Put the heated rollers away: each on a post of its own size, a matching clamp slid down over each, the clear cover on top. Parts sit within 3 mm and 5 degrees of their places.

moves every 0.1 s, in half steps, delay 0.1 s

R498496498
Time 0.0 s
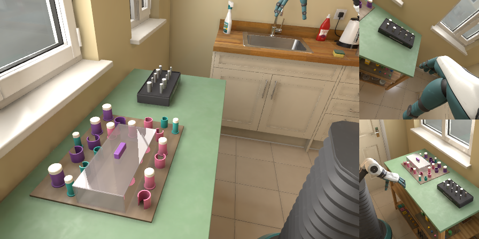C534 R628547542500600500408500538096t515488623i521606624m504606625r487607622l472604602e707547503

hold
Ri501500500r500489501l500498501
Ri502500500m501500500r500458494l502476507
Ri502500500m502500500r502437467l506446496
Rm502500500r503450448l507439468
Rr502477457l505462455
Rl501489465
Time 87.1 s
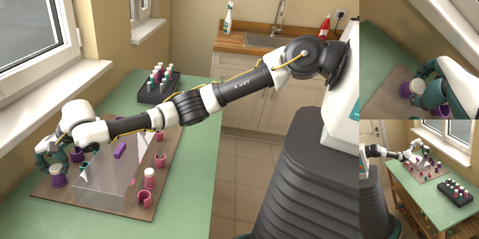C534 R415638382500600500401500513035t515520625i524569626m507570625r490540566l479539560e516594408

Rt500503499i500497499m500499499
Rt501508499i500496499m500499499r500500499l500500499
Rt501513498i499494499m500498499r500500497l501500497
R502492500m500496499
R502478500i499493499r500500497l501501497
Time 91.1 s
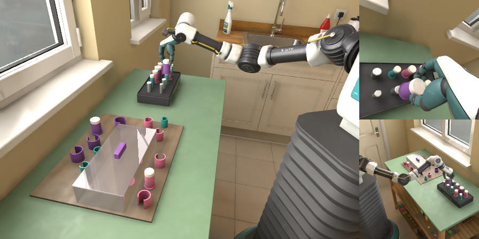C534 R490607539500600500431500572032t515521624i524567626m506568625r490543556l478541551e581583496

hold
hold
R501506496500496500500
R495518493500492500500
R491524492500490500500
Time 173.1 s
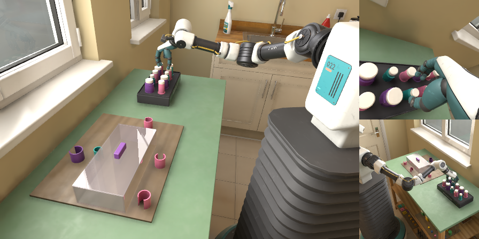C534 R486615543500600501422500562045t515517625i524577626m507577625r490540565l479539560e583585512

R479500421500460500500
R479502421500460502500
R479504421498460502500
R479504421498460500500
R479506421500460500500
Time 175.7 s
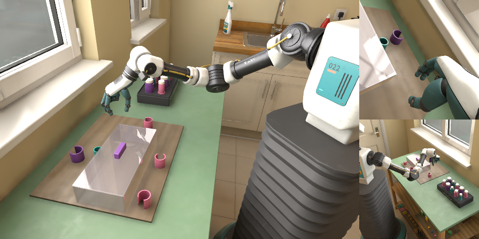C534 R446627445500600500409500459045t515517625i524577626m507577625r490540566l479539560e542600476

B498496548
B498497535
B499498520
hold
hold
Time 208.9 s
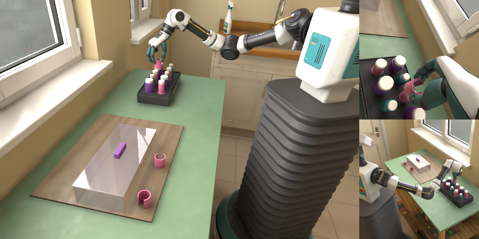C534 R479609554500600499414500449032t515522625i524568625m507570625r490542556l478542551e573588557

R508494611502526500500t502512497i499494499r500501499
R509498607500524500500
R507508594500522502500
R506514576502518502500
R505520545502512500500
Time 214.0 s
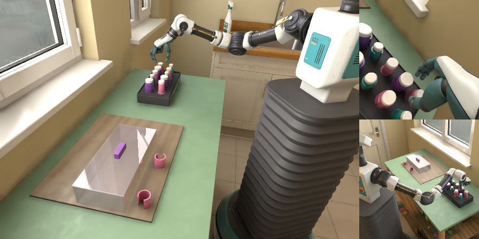C534 R482617572499600501400499491046t515517625i524577626m507577625r490540565l479539558e584590565

R504502474500512500500
R504500488500506498500i500499500
hold
R502496498500500500500
hold
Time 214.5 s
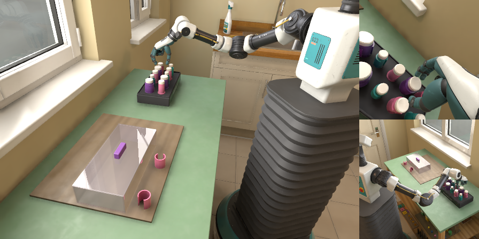C534 R483618567500600500400500499045t515517625i524576626m507577625r490540566l478539559e584592564

hold
B501503503
B503512511
B505525523
B508539536
B510549546
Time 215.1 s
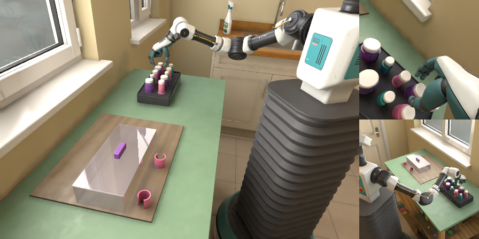C534 R478619554500600499400500494045t515517625i524576626m507577625r490540566l478539559e579592550

B511557552
B511561556
B511562557
B511559556
B510554551
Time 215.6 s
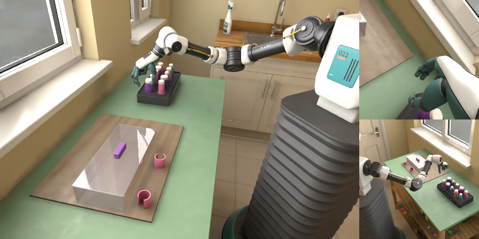C534 R468618485500600500403500474045t515517625i524576626m507577625r490540566l478539559e567592504

B508545542
B506535532
B504522520
B502508508
hold
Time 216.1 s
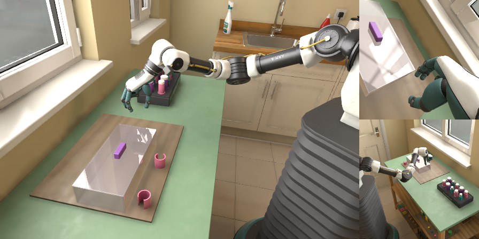C534 R469618445500600501407500462045t515517625i524576626m507577625r490540566l478539559e565592480

R499500504
hold
hold
hold
hold
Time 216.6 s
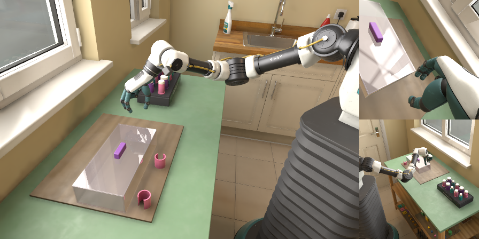C534 R469618445500600500407500463045t515517625i524576626m507577625r490540566l478539559e565592480

hold
hold
hold
R503496496t500501500i500498500m500498500
R503496484500504500500t500505500i500494500m500495500
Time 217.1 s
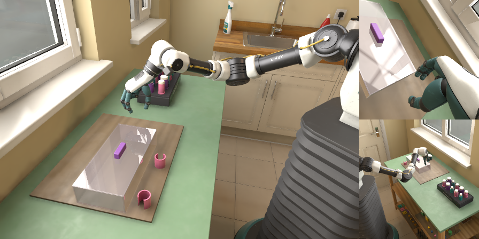C534 R469618446500600500407500463045t515517625i524576626m507577625r490540566l478539559e565592480

R499498467500510500500m500495500
R491500442500522500500t500505500m500495500
R488502417500530500500t500504499i500497499m499498499
R485504396502536500500t500502500i500499500m500499500
R484504388502540500500
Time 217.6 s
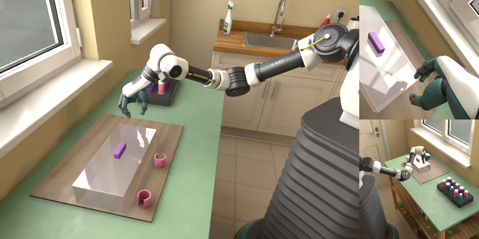C534 R467619433500600499402500478032t515523624i524569625m506571625r490540566l478539559e561601457

R485504386502540500500i500501500
R486504390502540500500
R489504399502536502500
R490506415502530502500
R494506440500522502500
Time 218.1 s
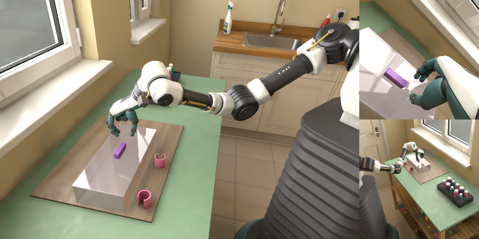C534 R462621406500600500401500511032t515523625i524570625m507571625r490540566l478539559e560597423

R498506463500514500500
R501502484
hold
hold
R504496499
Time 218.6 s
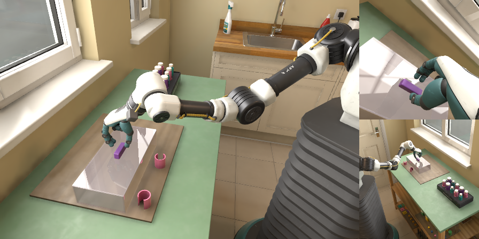C534 R461623399500600500402500520032t515523625i524570625m507571625r490540566l478539559e559595418

hold
hold
hold
R502498500
hold
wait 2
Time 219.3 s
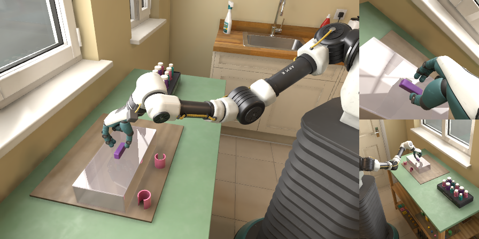C534 R461623399500600500402500520032t515523625i524570625m507571625r490540566l478539559e559595418

R504510499t500506500i500496500m500495500
R504524499500500502500
R504530499t500505500i500496500m500495500
R504524499t500505500i500495500m500495500
R504514499t500504500m500495500
Rt500505500i500495500m500494500
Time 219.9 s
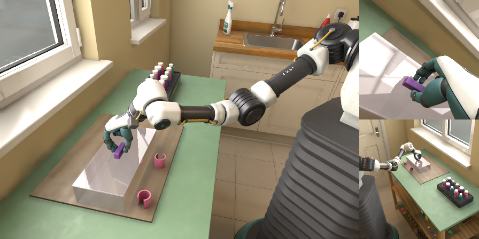C534 R461629398500600500402500520018t515531625i524564625m507564626r490540566l478539559e561597418

Rt500505500i500495500m500499500
Rt500505499i499498500m499497499
Rt501515494i498494497m499492496r500500498l501500499
Rt503525490i498489496m499487494r500500497l501500497
Rt503527488i498486495m499485493
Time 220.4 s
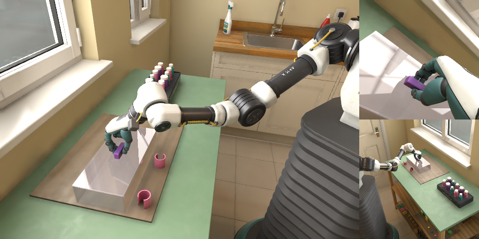C534 R461630398500600500402500520013t515534624i523562625m506562625r490540564l479539558e561597418

R502492500r500500497l501500497
R493482505t503527489r500500497
R485474508l500500498
R480482509r500500497l500500498
R483498507
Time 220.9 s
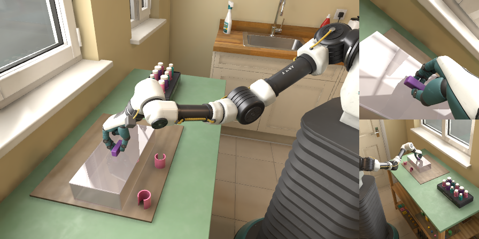C534 R458628400500600500402500520012t515534624i524561625m506561625r491540560l479539554e559594418

R491504507r499501497l500501498
hold
hold
Rr500501499l500501499
hold
Rt501514495i499493498m500493497
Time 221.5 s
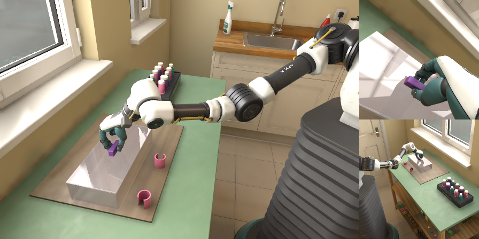C534 R457629400500600500402500520013t515534624i524561625m506561625r490541557l478541552e558593418

R502494498500498500500t501500500i500499500m500499500r500499500l500499501
Rt500498500i500502500m500502500
R504490501500500500500t500496500i500504500m500504500
R504482501500502500500t500490500i500511500m500511500r500500502l500500502
R504472499t500480499i500517500m500517500r500500504l501498503
R512456490500504500500t500485500r500499504l501498503
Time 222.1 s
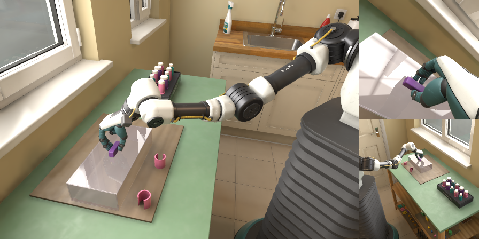C534 R457627400500600500402500520029t515525625i524569626m506569626r490540558l478540553e557592418

R524442476500510500500r500500505l501498503
R540448452500518500500i500502500r500500504l500500502
R559474427502526500500r500501503l501500502
R571502413502532500500r500500502
R574518407500534500500r500500502l500500501
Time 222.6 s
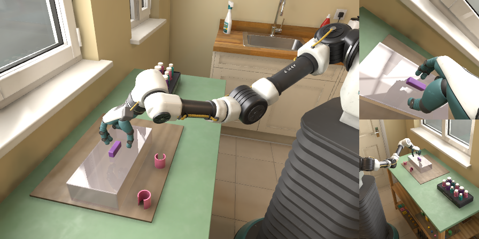C534 R465618389499600500406499534052t515513624i524580625m506580625r490540564l479538558e562592407

R574530411500534500500l500501501
R571540415500532498500
R561552427500526498500l500501501
R546562445500520500500
R528558468500512500500
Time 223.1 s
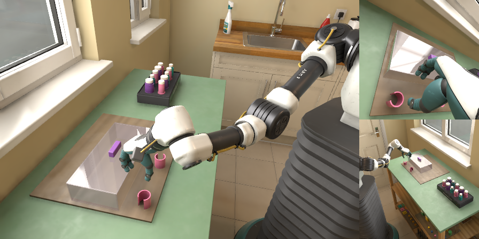C534 R482628368500600500418500558052t515513625i524580626m506580625r490540566l479539559e572592394

R514544486500506500500
R507524495
hold
hold
hold
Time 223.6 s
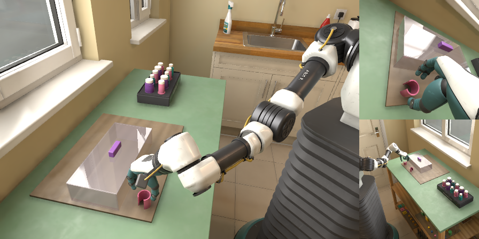C534 R484637365500600500421500561052t515513625i524580626m506580625r490540566l479539559e573592393

R502510500t500505500i500495500m500495500
R502522500
R502526500t500505500i500495500m500495500
R502518500t500504500i500494500m500495500
R502508500t500504500m500495500
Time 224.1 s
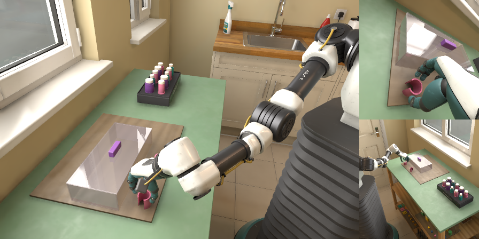C534 R484642365500600500421500561042t515518625i524575626m506575625r490540566l479539559e573592393

Rt500504500i500494500m500495500
Rt500504500i500494500m500495500
Rt500501500i500494500m500495500
Ri500498500m500499500
Rt500507499i499498499m500499499r500500499
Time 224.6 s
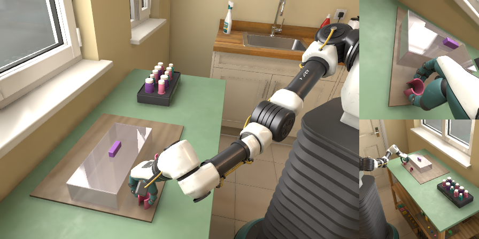C534 R484643365500600500421500561033t515520625i524568626m506568626r490540566l479539559e573592393

Rt501513498i499496499m500497499r500500497l500500498
R504494501t501515497i499494498m500495498l501500497
R504484501t501513497r500500497
R504468503500498500500i499492498m500493498r500500497l501501497
R500442512500494500500r500500497
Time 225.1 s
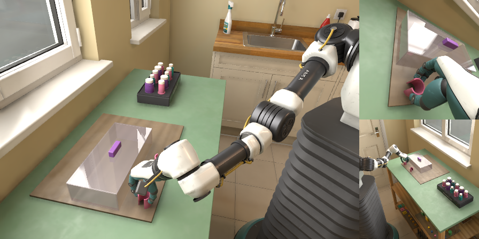C534 R484641365500600500421500561031t515522624i524569626m506569625r490540563l479539557e573593393

R498424526500488500500r500500497l500500498
R494416548500478500500m500494498r500500497l500500498
R493422568500468500500
R491436580500464500500r500501498l500501498
R488450581500462500500
